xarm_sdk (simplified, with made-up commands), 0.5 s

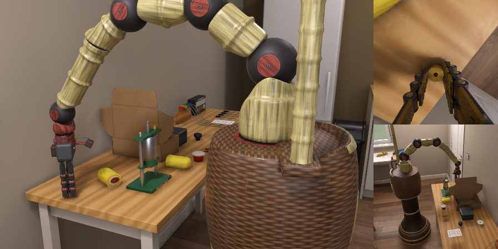R 707 -125 889, 1 -1 -100, -38 93 -1, 27. Base. Camera 82 917 1432, 18 -95 -26, -98 -19 -1
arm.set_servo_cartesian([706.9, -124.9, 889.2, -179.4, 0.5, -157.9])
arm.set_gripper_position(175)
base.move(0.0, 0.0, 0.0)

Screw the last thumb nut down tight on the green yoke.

arm.set_servo_cartesian([690.6, -133.3, 968.4, -179.3, 0.6, -137.6])
arm.set_gripper_position(138)
